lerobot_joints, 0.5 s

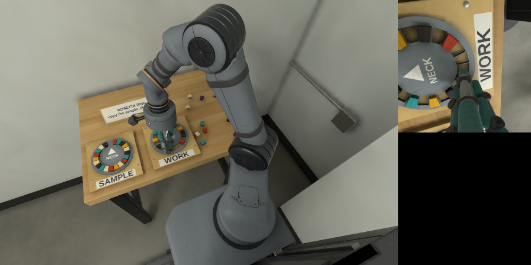R joints 33 -71 21 120 -1 50 71, 395 125 39, -14 7 -99, -82 -57 7, 17. Torso joints 679. Base. Head -22 56. Camera 6 142 681, 52 -21 -83, -37 -93 0
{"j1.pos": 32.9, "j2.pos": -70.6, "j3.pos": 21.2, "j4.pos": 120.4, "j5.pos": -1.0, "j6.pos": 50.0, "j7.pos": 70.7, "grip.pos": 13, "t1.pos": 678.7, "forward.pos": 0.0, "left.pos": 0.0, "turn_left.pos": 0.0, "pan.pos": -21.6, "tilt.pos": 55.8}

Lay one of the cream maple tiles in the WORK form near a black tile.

{"j1.pos": 32.3, "j2.pos": -72.2, "j3.pos": 19.9, "j4.pos": 122.3, "j5.pos": -4.2, "j6.pos": 46.7, "j7.pos": 76.9, "grip.pos": 9, "t1.pos": 678.7, "forward.pos": 0.0, "left.pos": 0.0, "turn_left.pos": 0.0, "pan.pos": -21.5, "tilt.pos": 55.7}
